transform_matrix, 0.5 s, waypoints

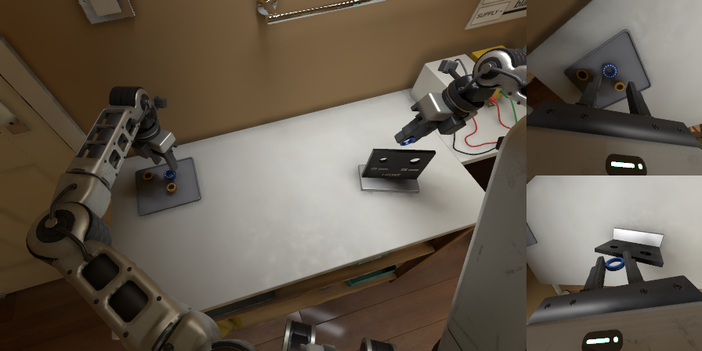R 569 -33 174, 2 37 -93, 44 -84 -32, 32. L 452 544 81, -1 -2 -100, -25 -97 2, 45. Base. Camera 84 174 690, 52 15 -84, 22 -98 -4
right matrix: 0.898 0.440 0.020 0.569 0.402 -0.838 0.370 -0.033 0.180 -0.324 -0.929 0.174; gripper: 0.032
left matrix: 0.969 -0.246 -0.009 0.452 -0.246 -0.969 -0.023 0.544 -0.003 0.025 -1.000 0.081; gripper: 0.045
base: 0.000 0.000 0.000

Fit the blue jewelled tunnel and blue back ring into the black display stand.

right matrix: 0.989 0.141 -0.040 0.593 0.146 -0.942 0.303 -0.075 0.005 -0.305 -0.952 0.165; gripper: 0.000
left matrix: 0.966 -0.257 -0.002 0.454 -0.257 -0.966 -0.002 0.553 -0.001 0.003 -1.000 0.057
